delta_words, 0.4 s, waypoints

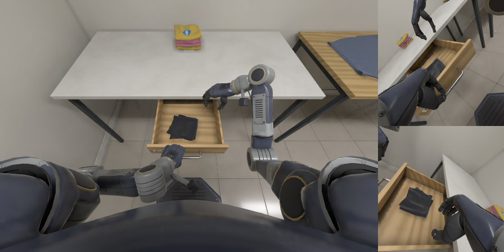R 116 482 389, -8 100 3, -93 -9 34, 47, tips 15 16 125, 21 78 125, 4 78 125, -12 78 121, -28 80 110. L -41 539 138, -1 100 1, -33 1 -94, 0, tips 15 -41 123, 17 -53 125, 7 -44 68, -10 -42 60, -22 -41 54. Base. Head 0 60. Camera 1346, 0 87 50, 100 0 0

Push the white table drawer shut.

R right 0t501500500i500500500m500501500r500499500l500500500 L right 7 down 49 near 9 cw 1t500497499i501503499m500500500r500500500l501500500 E500499
